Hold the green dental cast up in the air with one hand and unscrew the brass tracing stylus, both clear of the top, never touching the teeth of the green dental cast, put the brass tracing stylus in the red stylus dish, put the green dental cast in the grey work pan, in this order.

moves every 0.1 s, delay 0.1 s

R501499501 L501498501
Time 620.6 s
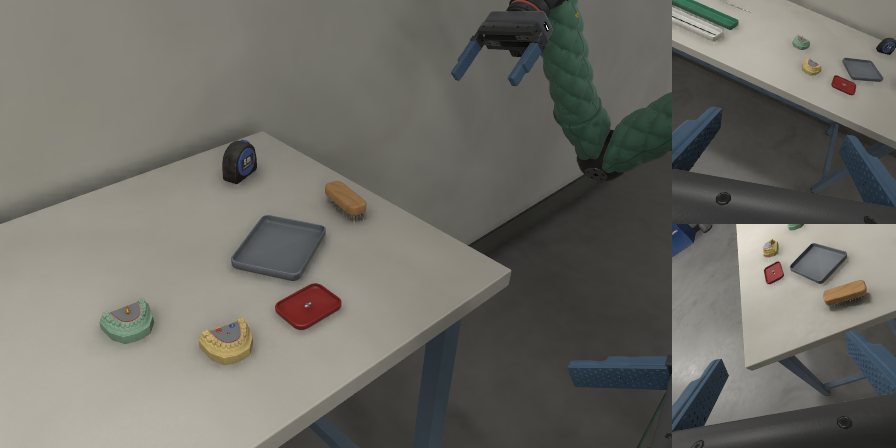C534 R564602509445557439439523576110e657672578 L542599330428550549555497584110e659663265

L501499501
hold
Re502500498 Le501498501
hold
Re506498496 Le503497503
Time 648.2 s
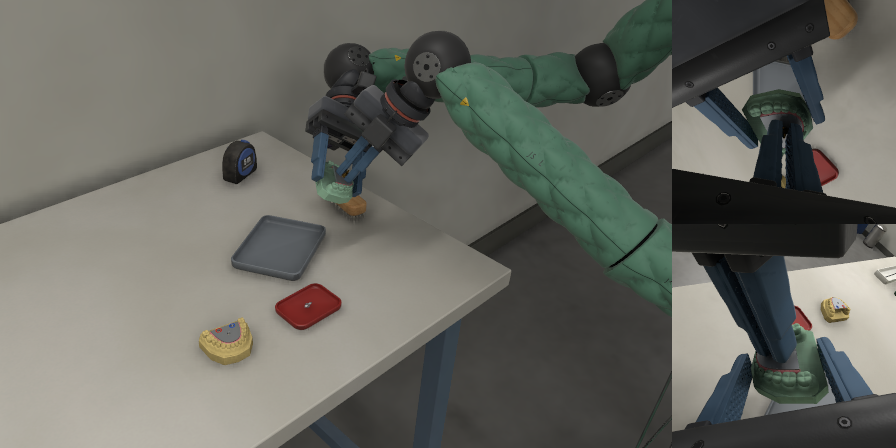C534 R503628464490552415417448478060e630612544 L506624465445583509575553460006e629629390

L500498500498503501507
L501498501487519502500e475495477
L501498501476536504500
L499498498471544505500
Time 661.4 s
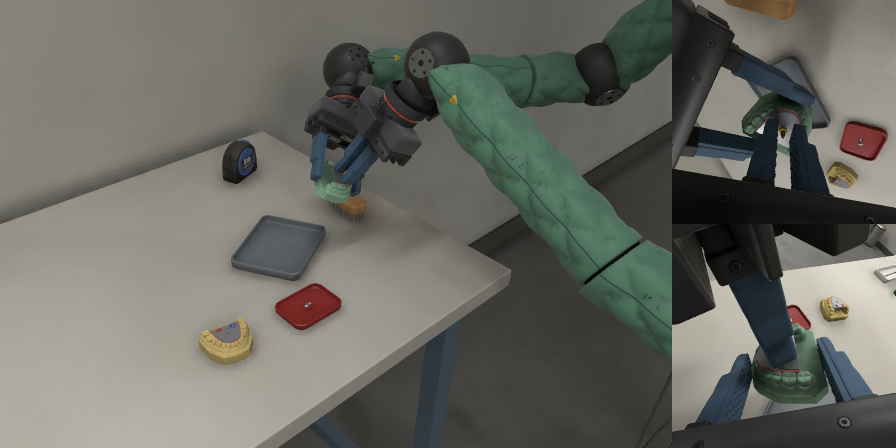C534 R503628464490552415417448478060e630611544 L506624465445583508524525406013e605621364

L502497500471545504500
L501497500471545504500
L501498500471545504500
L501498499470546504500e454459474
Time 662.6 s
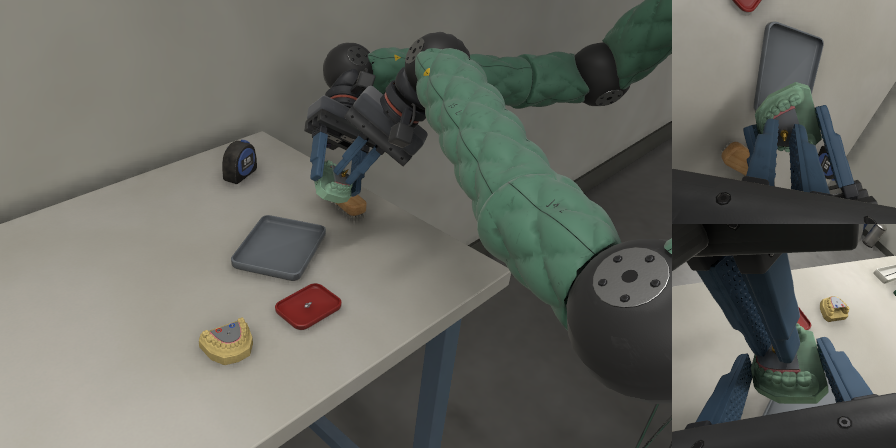C534 R503628464490552415417448478060e630611545 L506624465444582508429447547013e557571337

L502498499470544504500
L501498499470544504500
L501498499470545504500
L501498499470545504500
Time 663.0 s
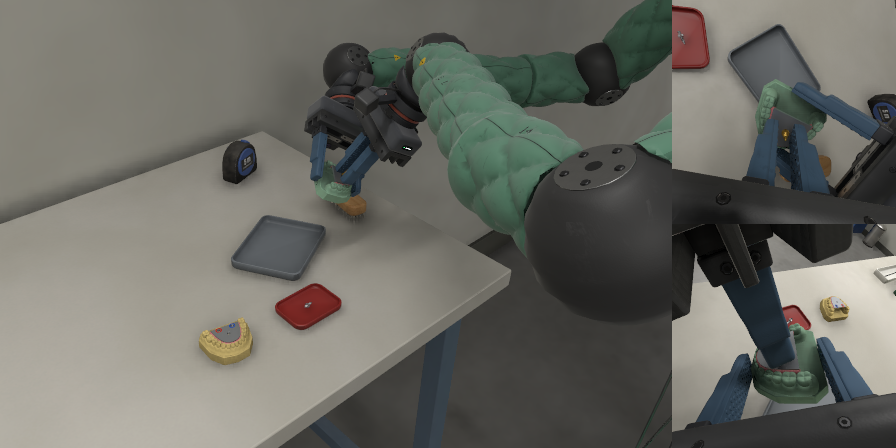C534 R503628464490552415417448478060e631612545 L506624465444582508491484598013e547552338

L502498499471544504500
L502498500473540503500e483457516
L501498499483525502500
L500498499494509500500
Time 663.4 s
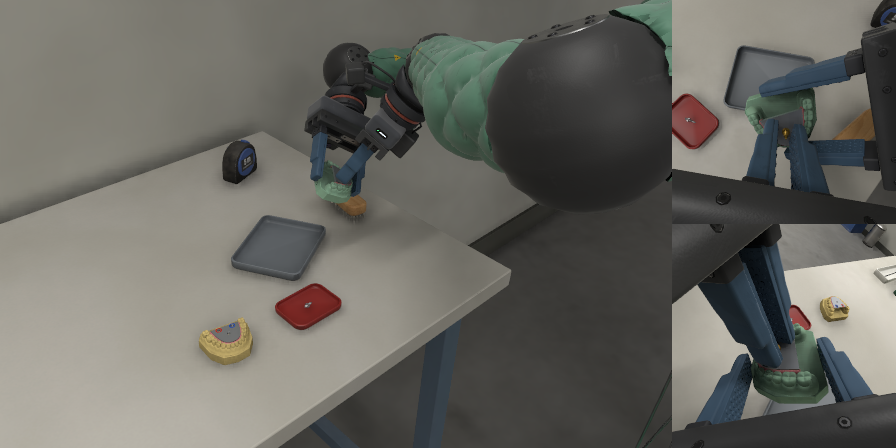C534 R503628464490552415417448478060e631611545 L506624466444582508542519589013e540535342

hold
L501498499500500500487
hold
hold
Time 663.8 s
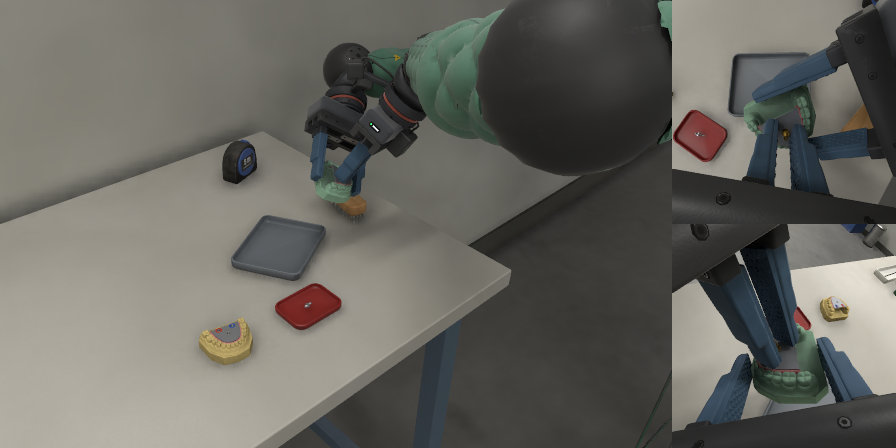C534 R503628464490552415417448478060e631612545 L506624466445583508545521587006e540535342

hold
L501498499503497500500
L501498499513481498500
L501498498523465496500
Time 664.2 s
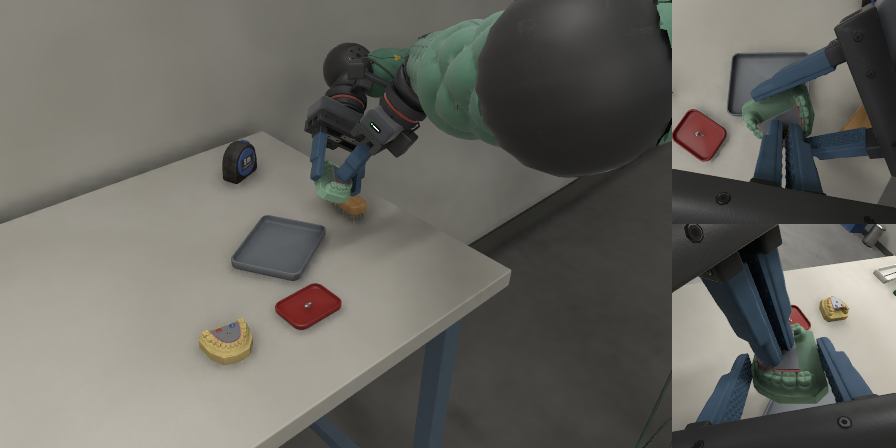C534 R503628465490552415417448478060e631611545 L506624466445583509535514593005e541538341

L501498498529457496500
L500498498529456496500
L500498498530455496500
L500498499529456496500
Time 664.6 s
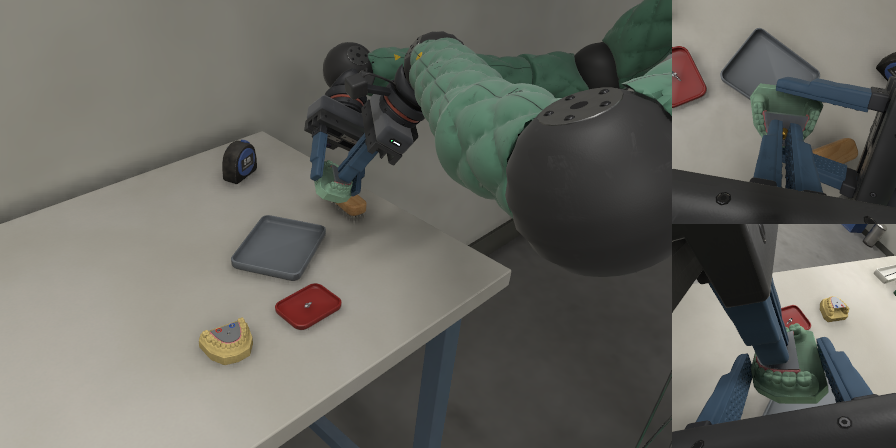C534 R503628464490552415417448478060e630611545 L506624466445583509471471591005e550558337

L501499499529456496500
L501499499529456496500e523542504
L501499498529456496500
L500498498529456496500
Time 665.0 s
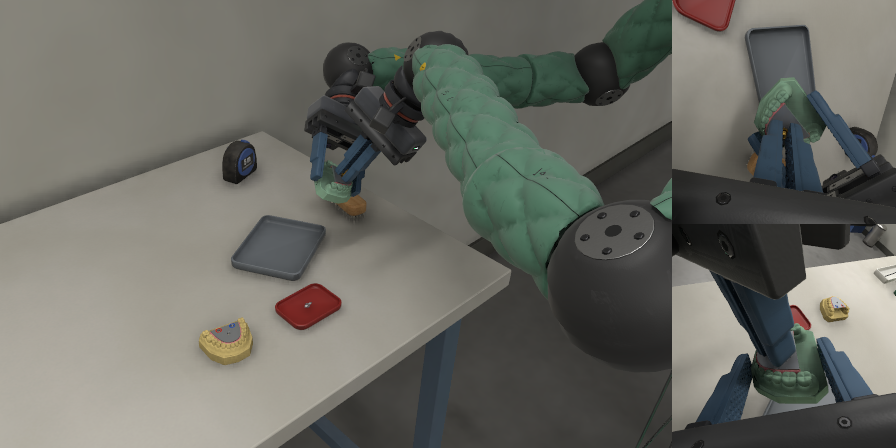C534 R503628464490552415418448478060e630612545 L506624466445583508423446534005e560577337

L501498498529456496500
L501498499530454496500
L501499499530455496500
L501499499529456496500e533537520
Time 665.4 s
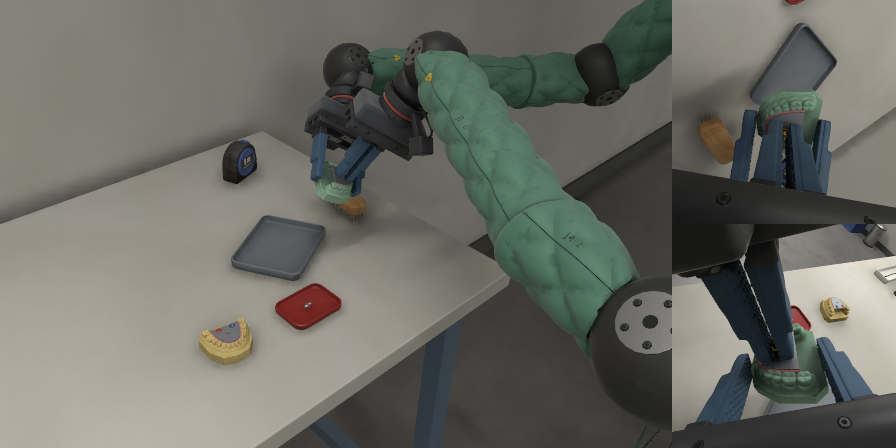C534 R503628464490552415418448478060e630612545 L506624466445583509420451466005e575596342

L501499498529456496500
L501498499529455496500
L501499499529456495500
L501498499529457496500e538531534
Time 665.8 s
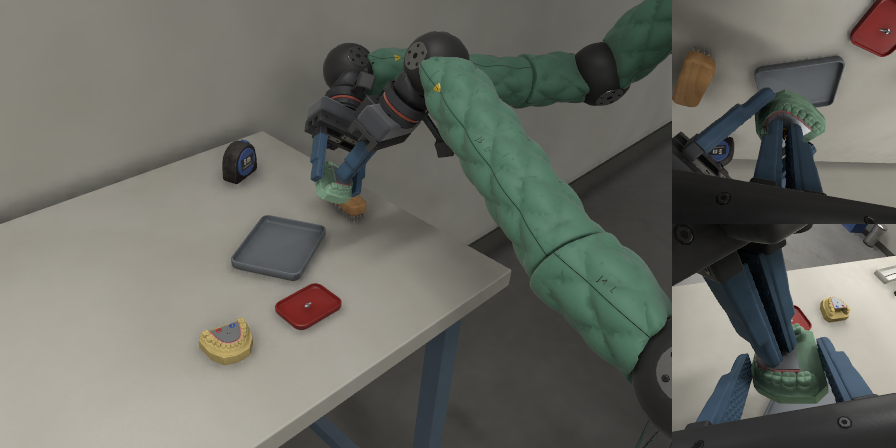C534 R503628464490552415417448478060e630611545 L506624466446583509469490405005e592612353

L501498498529457496500
L501498499529456496500
L502497499529455496500e541523547
L502497499529456496500
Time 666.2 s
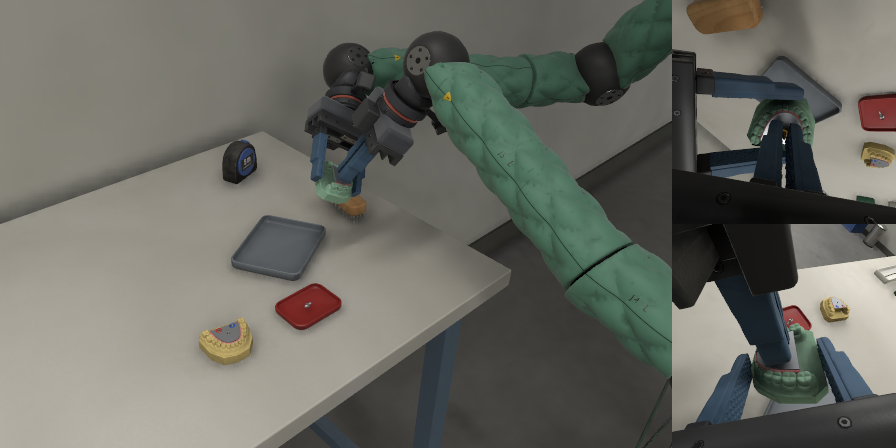C534 R503628464490552415417448478060e630611545 L506624466445583509527528408005e611624370

L502497499529457496500
L502496499527459496500e536509551
L502496499517473497500
hold
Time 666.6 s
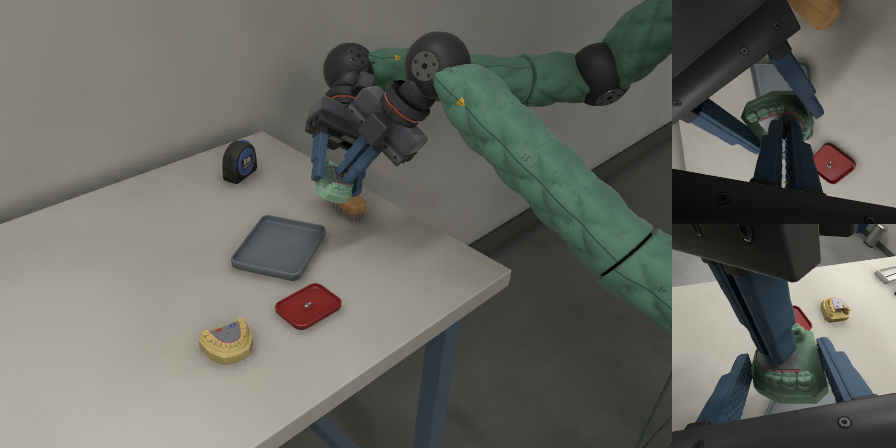C534 R504628464490552415418448478060e630612544 L506624466445583509574553459005e627629388

hold
hold
L501497499500501501510
L500498500498504501507
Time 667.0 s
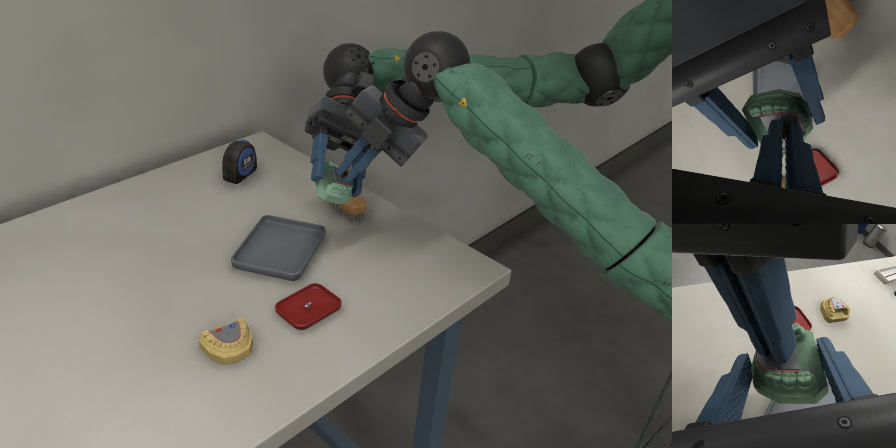C534 R503628464490552415417448478060e630612544 L506624465445583509575553460005e627629388

L500498500487519502500
L501497501476536504500
L501497500471544505500e451483451
L500498499470546505500
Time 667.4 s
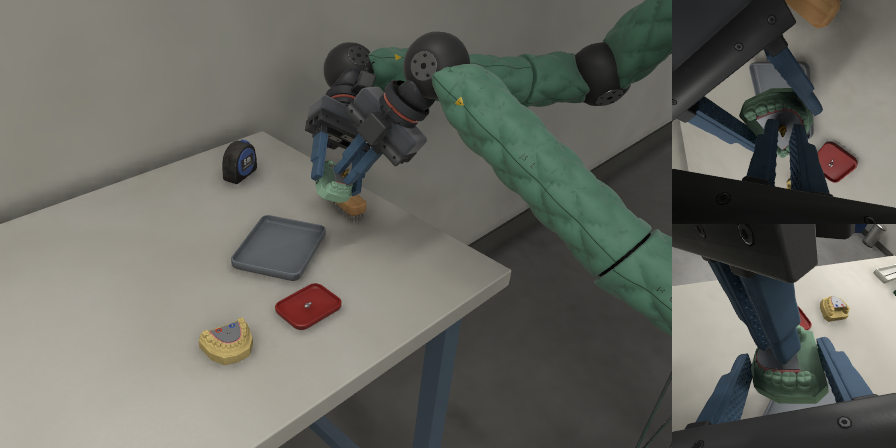C534 R503628465490552415417448478060e630611545 L506624466445583508546538420012e615625373

L500498499471545504500e449475457
L502498500470546504500
L502497501471545504500
L502497501471545504500e453464469
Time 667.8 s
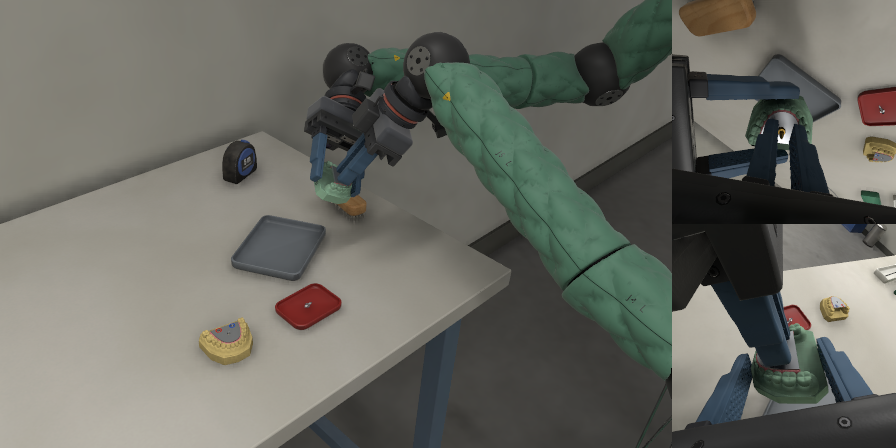C534 R503628464490552415417448478060e630612545 L506624465445583508491503400012e595615356

L501497500470546504500
L501498500470546504500
L501498500470546504500
L502498499471545504500e460457483
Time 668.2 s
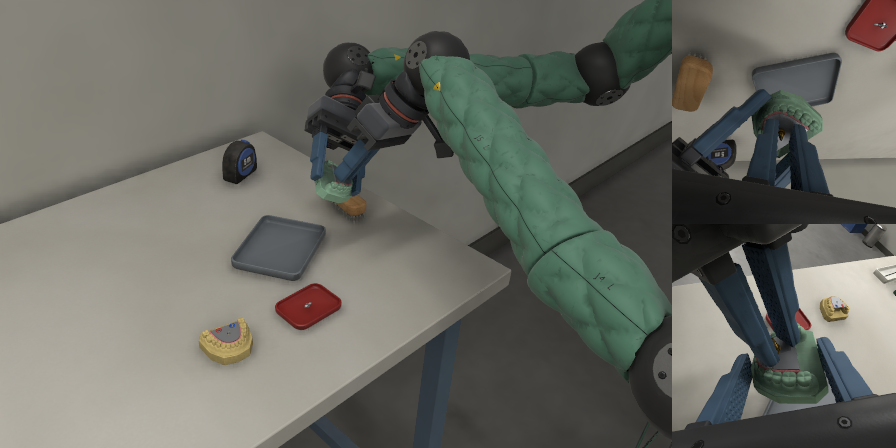C534 R503628464490552415417448478060e630611545 L506624466444583508434462435012e578599344

L502498499471545504500
L502498499470545504500
L501498500470545504500
L501498500470544504500
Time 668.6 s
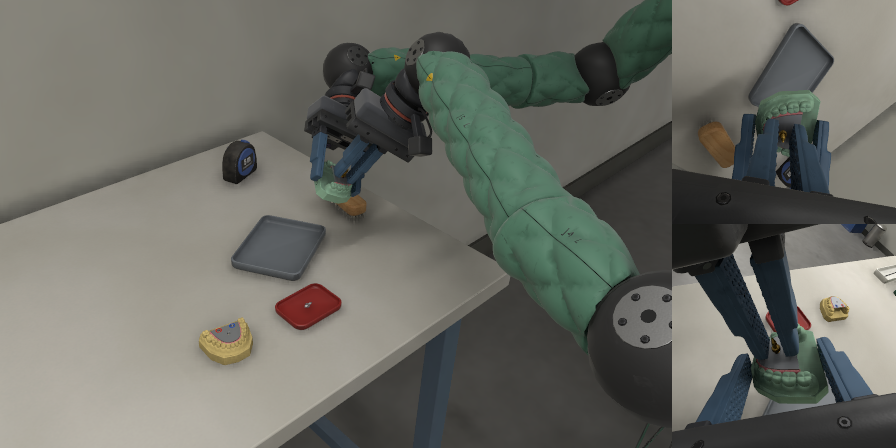C534 R503628464490552415417448478060e630611545 L506624466444583508419444519012e563581338

L501498499470545504500
L502498499471544503500e472454501
L501497499470545504500
L501498499471544504500
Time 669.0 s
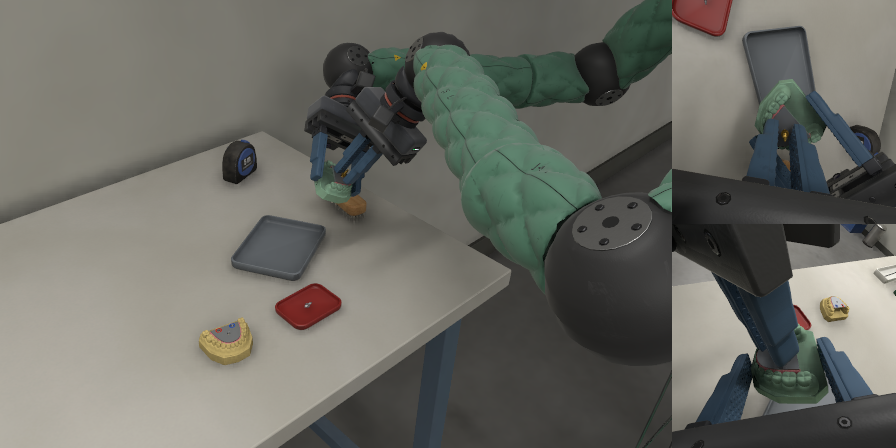C534 R503628464490552415417448478060e630611545 L506624466444583508459464584012e551561337

L501498499470545504500
L501498499471544504500
L502498500471544504500
L502498499473540504500
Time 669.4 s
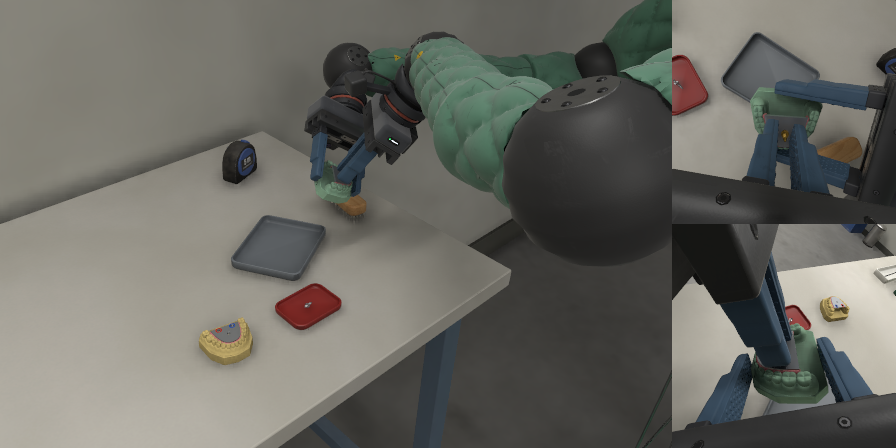C534 R503628464490552415417448478060e631612545 L506624466444582509523506597012e543542340

L501497499482526502500
L501498499494509500500
hold
L501499498500500500488
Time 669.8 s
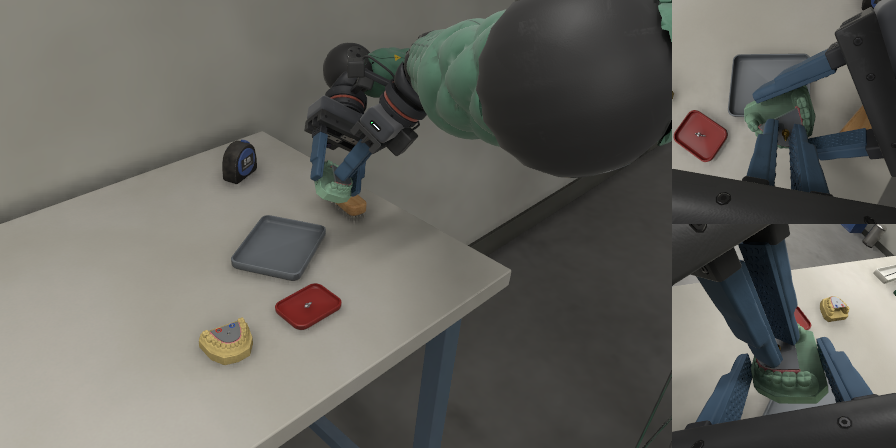C534 R503628464490552415417448478060e631612545 L506623466445583508545521587012e540535342

hold
hold
hold
L501499499502497500500
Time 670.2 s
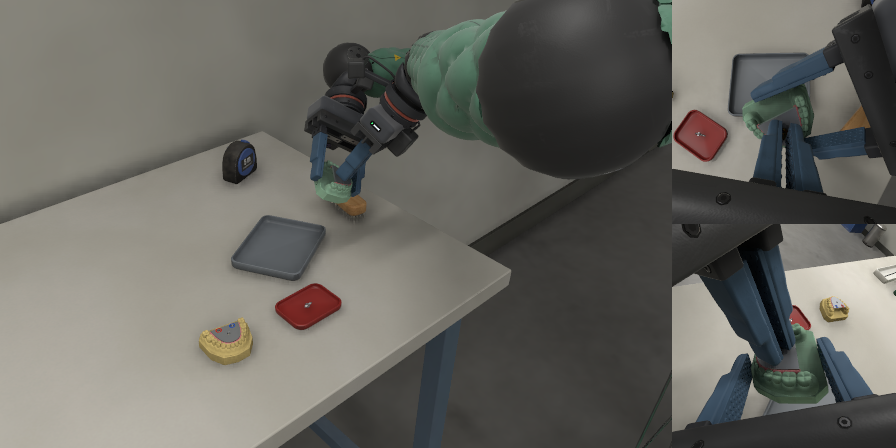C534 R503628464490552415417448478060e631612545 L506624466445583508545521587006e540535342

L501498499513481498500
L501498498524465496500
L500499498529457496500e516543492
L500499498530455496500
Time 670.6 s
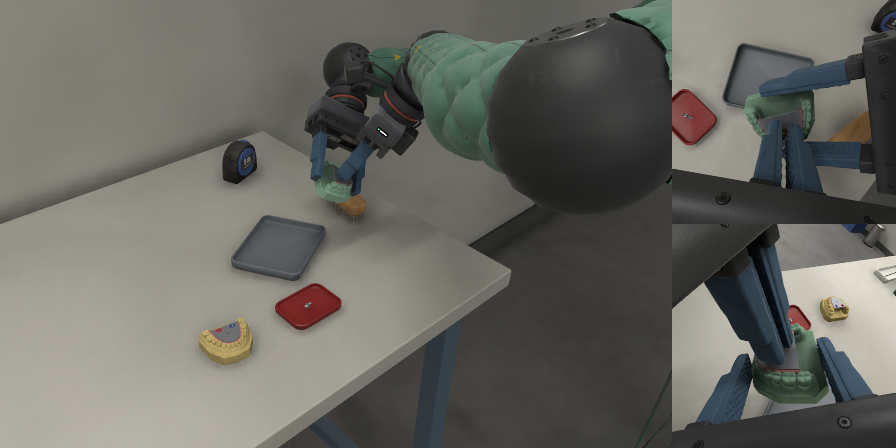C534 R503628464490552415417448478060e630612545 L506624466445583509504492600006e545547339

L500498499529455496500
L501498499530455495500
L501498499530455496500
L500499499530455496500
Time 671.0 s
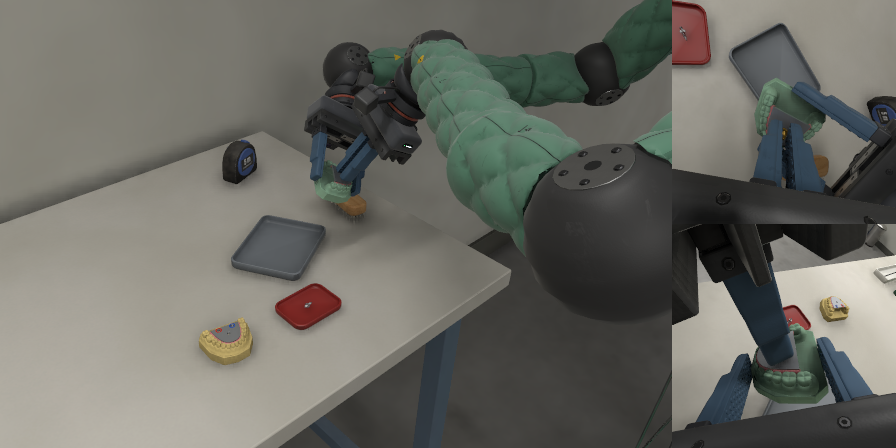C534 R503628464490552415417448478060e630611545 L506623466445583508443455569006e554567337

L500499499530455496500
L500499498529456496500e527541508
L501498499529456496500
L500498499530455496500
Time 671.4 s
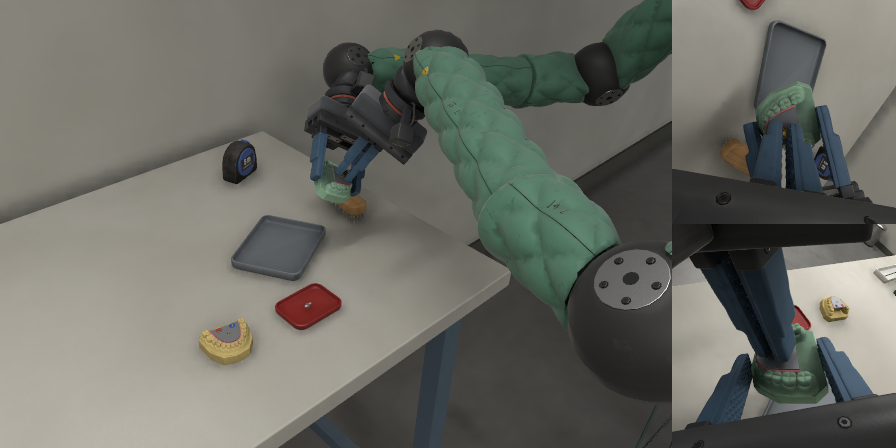C534 R503628464490552415417448478060e630611545 L506623466445583508417445506006e567585339

L500499499529456496500
L500499499529456496500e532538519
L500499499529456496500
L500498499529455496500
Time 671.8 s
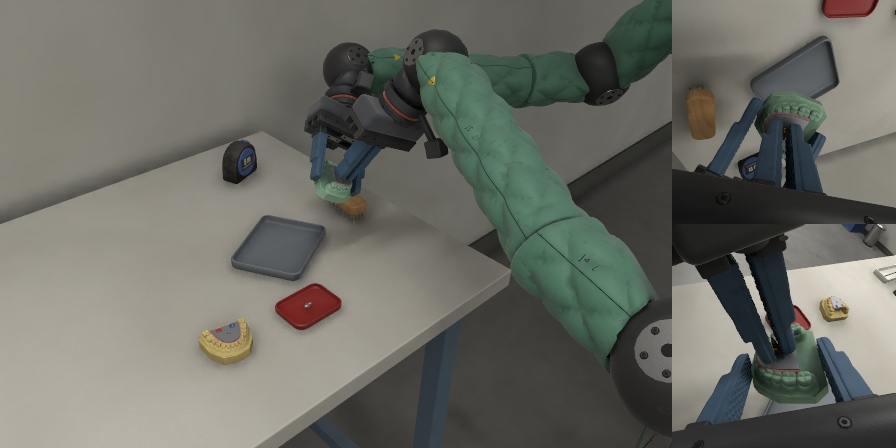C534 R503628464490552415417448478060e630611545 L506624466446584509435465433006e582603346

L500498499529455496500
L500498499529456497500
L501498498530455497500e540530536
L501498498529456496500
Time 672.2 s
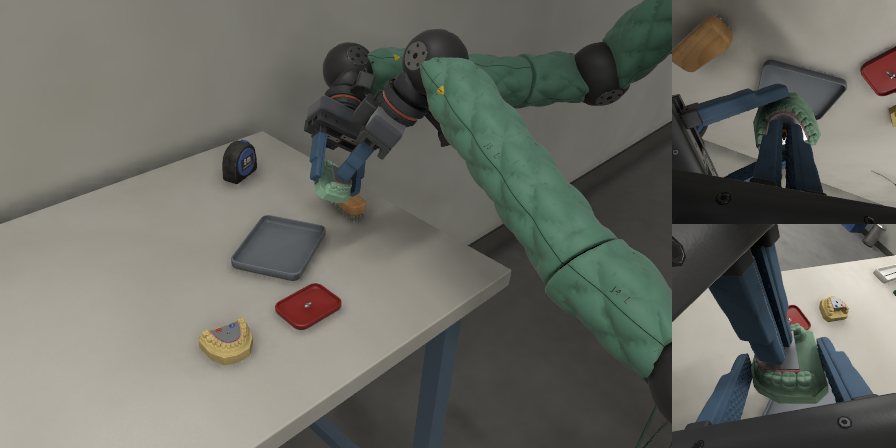C534 R503628464490552415417448478060e630611545 L506623466446583509502512401006e601618360

L501497499529457496500
L501497499529455496500e542519550
L501497499529455496500
L501496498527458497500
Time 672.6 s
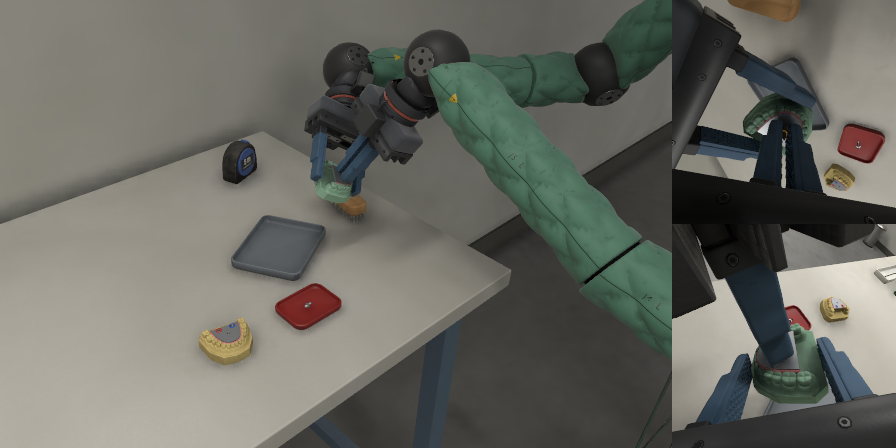C534 R503628464490552415417448478060e630611545 L506623466446584509555543429006e620627380

L501497498517473498500
L501497498e503499511
L501497498501499501500
hold
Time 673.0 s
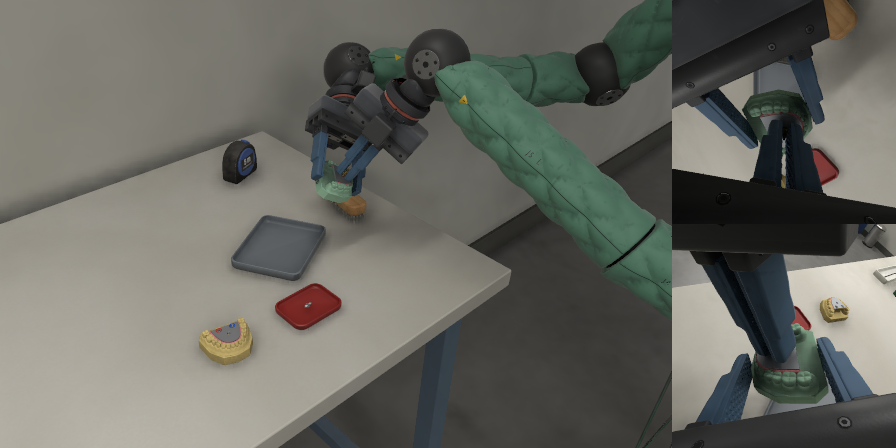C534 R503628464490552415417448478060e630611544 L506623466445583509575553460006e627629388

L501497498
L501496499499501500510
L501497500499501500507
L500498500498504501500
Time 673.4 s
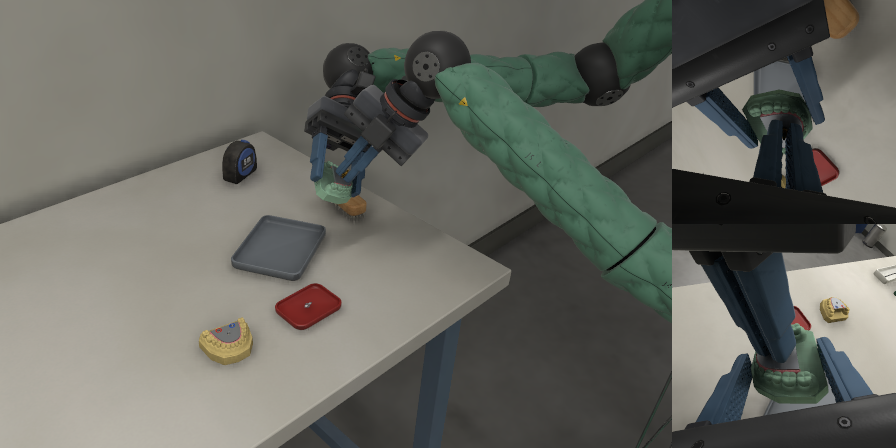C534 R503628464490552415417448478060e630611544 L506623466445583509575553460007e627629388

L500499499487519503500
L500499499476535504500e459489458
L500499499472543504500
L501499498471545504500
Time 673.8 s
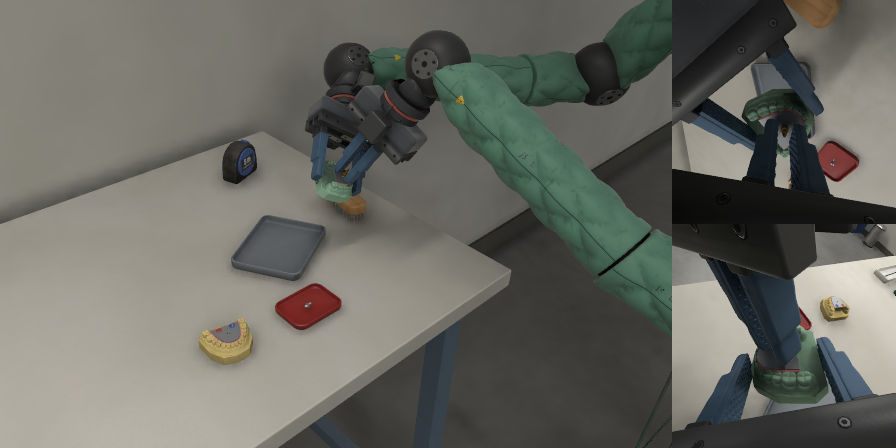C534 R503628464490552415417448478060e630611544 L506623466445583508547539421013e614625373

L502499499470546504500e449475455
L502498500470545504500
L502498500470546504500
L502499500470546504500
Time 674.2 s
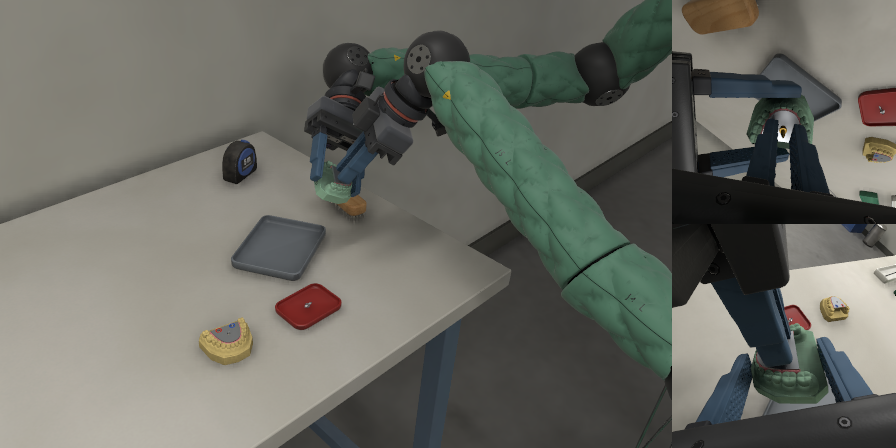C534 R503628464490552415417448478060e630612545 L506623466444583508491503400013e595614355

L502499499470546504500e454461471
L501499499470545504500
L501499498470546504500
L502499498470546503500
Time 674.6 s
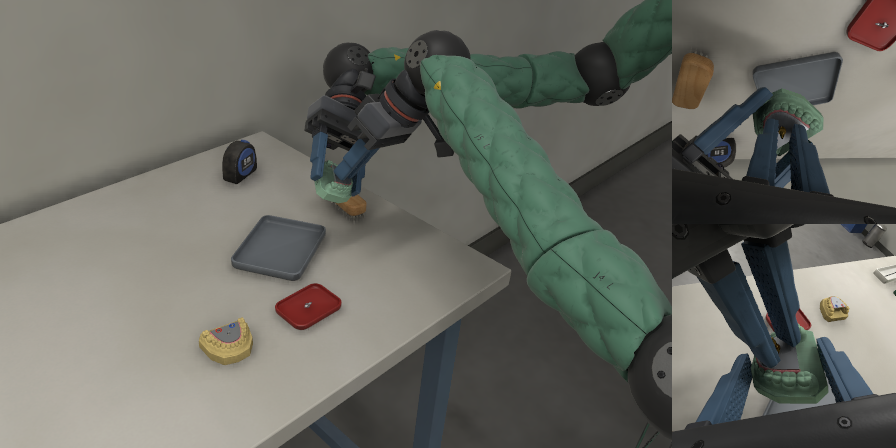C534 R503628464490552415417448478060e630611545 L506624466444583508434462435013e577598343

L502498499470545503500e461455487
L502498499470545504500
L501499498470545504500
L501499499470544504500
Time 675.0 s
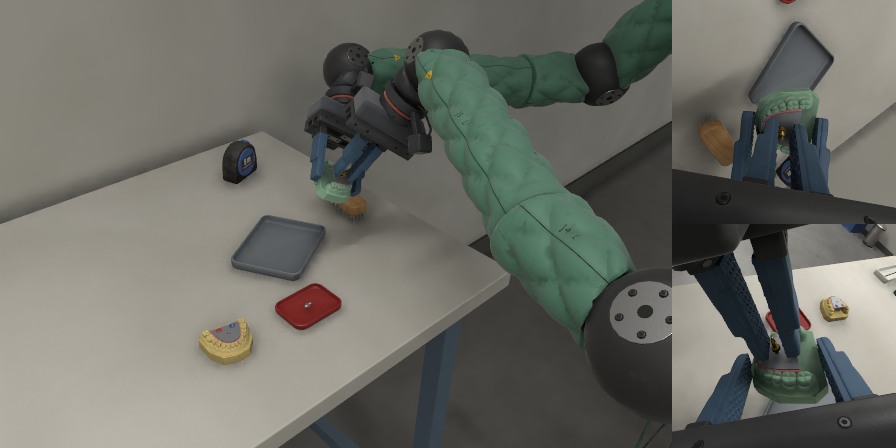C534 R503628464490552415417448478060e630612545 L506624466445583508419444519013e563580338

L501498499470545504500
L501498499470545504500
L501498499471543504500
L501498499471544504500e476454506
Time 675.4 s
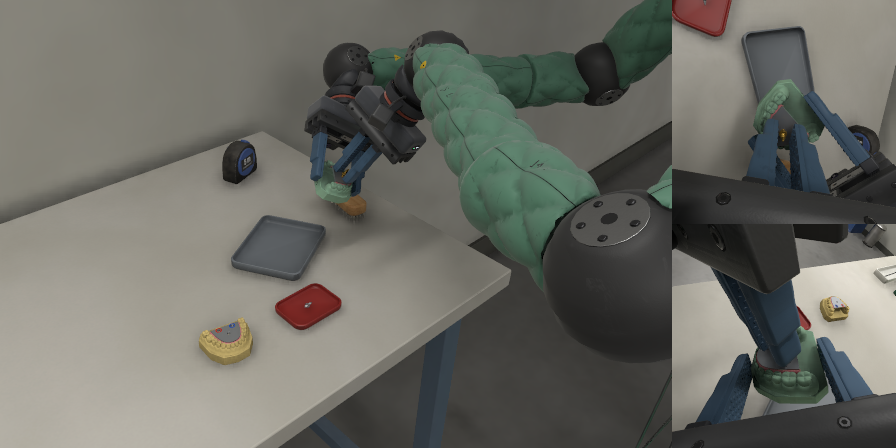C534 R503628464490552415417448478060e630612545 L506624466444583508452460578013e551561337

L502499499471544504500
L501498499470545504500
L502498499470545504500
L501498499473541504500
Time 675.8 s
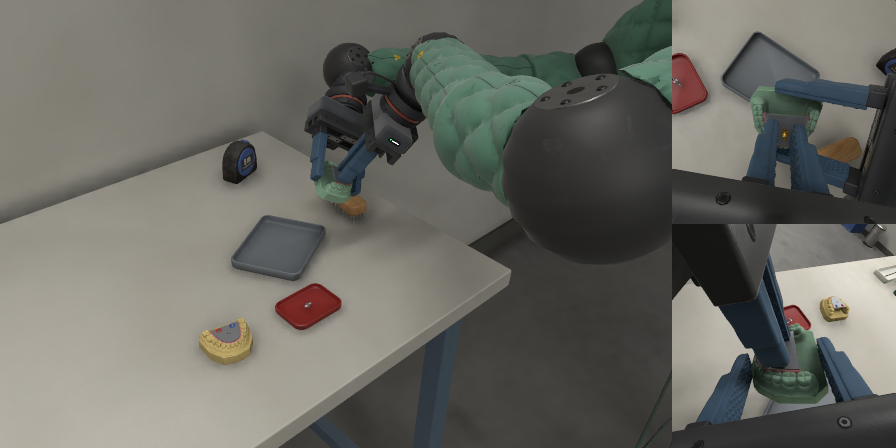C534 R503628464490552415417448478060e631611545 L506623466444582508524506597013e542541340

L501499499483525502500
L501498498
hold
L501498499500500500487
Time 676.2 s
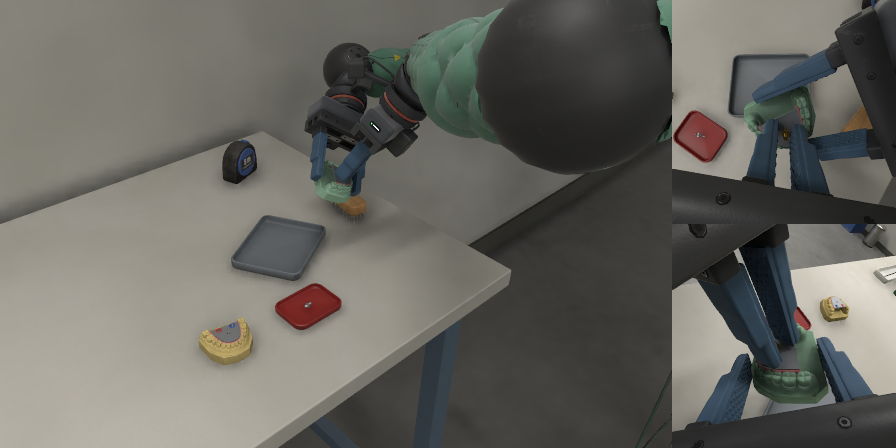C534 R503628464490552415417448478060e631611545 L506623465444583508544521587013e540534342

hold
hold
hold
L501498498503497499500
